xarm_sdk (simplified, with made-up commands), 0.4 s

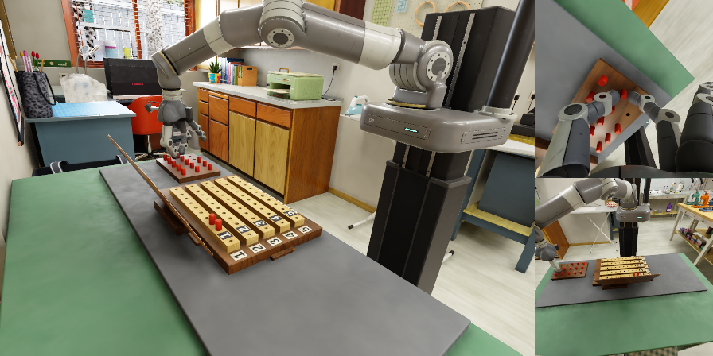R 598 -457 58, -5 -5 -100, -73 -68 7, 13, tips 0 -20 175, 30 122 160, 0 17 178, -30 125 157. Camera 817 528 362, -47 -80 -37, -87 49 6
arm.set_servo_cartesian([597.6, -456.9, 57.8, 175.9, -0.1, -47.0])
arm.set_gripper_position(72)
arm.move_thumb(0.0, -19.6, 175.5)
arm.move_index(30.3, 121.6, 159.8)
arm.move_middle(0.0, 16.7, 178.2)
arm.move_ring(-30.3, 124.7, 156.7)

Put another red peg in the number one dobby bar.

arm.set_servo_cartesian([597.8, -457.4, 57.1, 175.9, -0.1, -47.0])
arm.set_gripper_position(0)
arm.move_thumb(0.0, -8.2, 170.8)
arm.move_index(30.3, 122.6, 158.4)
arm.move_middle(0.0, -2.3, 169.7)
arm.move_ring(-30.3, 121.2, 159.7)
